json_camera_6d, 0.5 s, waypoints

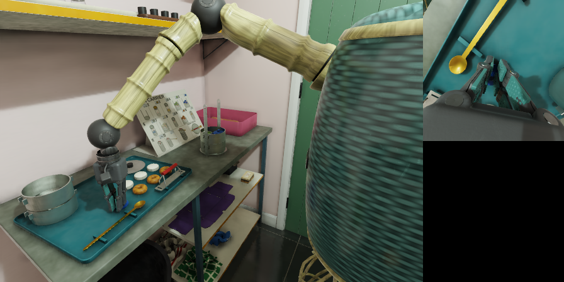R -303 197 716, 3 94 33, -100 1 6, 12. Base. Camera 471, -3 -93 -37
{"arm": {"position": [-0.303, 0.197, 0.716], "rotation": [-0.050, 0.329, -0.943, -0.998, 0.009, 0.055], "gripper": 0.012}, "base": [0.000, 0.000, 0.000]}

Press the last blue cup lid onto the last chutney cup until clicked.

{"arm": {"position": [-0.302, 0.178, 0.712], "rotation": [-0.050, 0.330, -0.943, -0.998, 0.007, 0.055], "gripper": 0.008}, "base": [0.000, 0.000, 0.000]}
